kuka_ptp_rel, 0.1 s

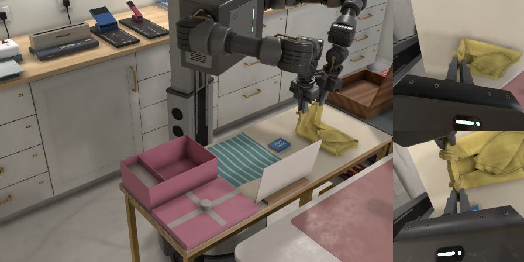R joints 91 1 -105 107 -64 -3 125, 396 38 113, -5 18 -98, 94 -32 -11, 9. L joints 97 23 -114 112 -62 7 68, 431 134 113, -16 -11 -98, 93 -35 -11, 8. Torso joints 769. Base. Camera 967 -1554 1053, -47 70 -54, 83 56 -1

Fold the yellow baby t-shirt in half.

R: PTP_REL {A1 0.18, A2 1.18, A3 0.18, A4 -1.73, A5 0.34, A6 1.78, A7 -2.84}
R: GRIP(8.4)
L: PTP_REL {A1 0.21, A2 -1.16, A3 0.04, A4 -2.94, A5 -0.44, A6 1.69, A7 -1.68}
